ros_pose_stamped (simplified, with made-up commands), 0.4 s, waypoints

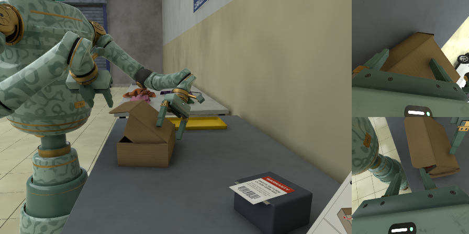R 353 -156 214, -16 67 -73, 97 24 1, 50. L 516 12 95, -8 -59 -80, -34 -74 58, 108. Base. Camera 825 -831 353, -31 92 -23, 95 32 0
right_pose: {position: {x: 0.3527, y: -0.1556, z: 0.2138}, orientation: {x: -0.571, y: -0.733, z: -0.230, w: 0.290}}
right_gripper: {position: 0.0502}
left_pose: {position: {x: 0.5162, y: 0.0122, z: 0.0949}, orientation: {x: 0.933, y: -0.178, z: 0.016, w: 0.312}}
left_gripper: {position: 0.1082}
base: {forward: 0.0000, left: 0.0000, turn_left: 0.000}

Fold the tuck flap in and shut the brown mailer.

right_pose: {position: {x: 0.3271, y: -0.0798, z: 0.2138}, orientation: {x: -0.581, y: -0.746, z: -0.200, w: 0.255}}
left_pose: {position: {x: 0.5124, y: 0.0109, z: 0.0969}, orientation: {x: 0.933, y: -0.179, z: 0.016, w: 0.310}}
base: {forward: 0.0000, left: 0.0001, turn_left: 0.000}
